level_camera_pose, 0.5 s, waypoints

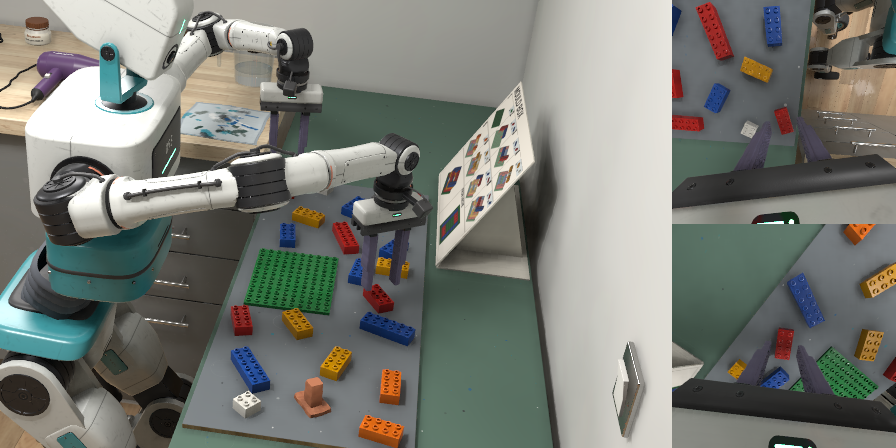R 169 962 1476, 0 100 0, -90 0 -44, 48. L -27 919 1867, 0 100 0, -99 0 -11, 48. Base. Camera 1024, 4 50 87, 100 -9 0
R542741619500600500410500456048 L493730717500600500401500489048 B500500500

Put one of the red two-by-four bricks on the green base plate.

R542740619 L493740721500600500403500475048
